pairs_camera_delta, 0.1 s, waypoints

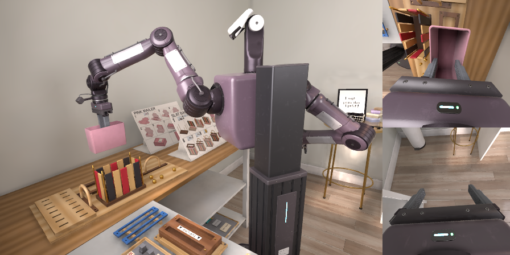R 638 136 1384, 44 52 73, 81 12 -58, 110. L -396 4 1032, 6 96 28, -71 -15 69, 44. Base. Camera 542, -6 -96 -27

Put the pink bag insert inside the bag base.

R: position x=+0 y=+0 z=+0 rotation rx=+0.1 ry=-0.3 rz=+0.1 | L: position x=-17 y=+9 z=-20 rotation rx=-0.1 ry=-1.3 rz=-0.1 grip=+3 | base forward=+0 left=+0 turn_left=+0.0
